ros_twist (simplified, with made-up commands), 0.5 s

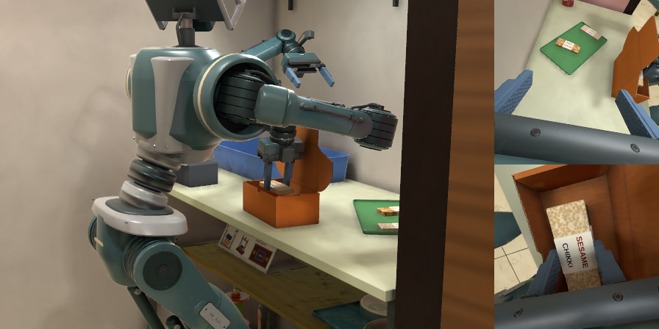R 300 45 832, 2 21 -98, 100 -9 0, 44. L 577 296 1068, 0 -82 -58, -100 0 0, 110. Base. Camera -660 -1556 1231, 47 86 -18, 88 -48 0

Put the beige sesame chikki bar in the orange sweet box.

right_twist: {linear: {x: 0.008, y: 0.013, z: -0.093}, angular: {x: 0.00, y: 0.00, z: 0.00}}
right_gripper: {position: 0.037}
left_twist: {linear: {x: 0.000, y: 0.000, z: 0.000}, angular: {x: 0.00, y: 0.00, z: 0.00}}
left_gripper: {position: 0.110}
cmd_vel: {linear: {x: 0.000, y: 0.000}, angular: {z: 0.000}}
